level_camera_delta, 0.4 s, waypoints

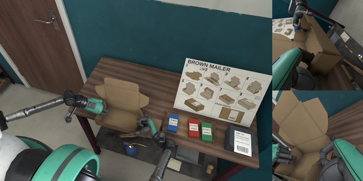R -20 917 483, -96 23 18, 18 -5 98, 90, tips 15 -12 123, 20 38 68, 1 148 107, -10 40 66, -21 39 59. L -209 929 567, 11 91 40, -96 0 28, 7, tips 15 -42 122, 23 -64 124, 5 -63 123, -10 -42 57, -22 -41 52. Base. Camera 1737, -1 79 61, 100 1 0

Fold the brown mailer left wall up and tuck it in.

R497505499499500503499t500500500i500500500m499500500r500500500l499500501 L503502499499500500493t505475488i499507498m500509497r499499499l500499499 B500500500
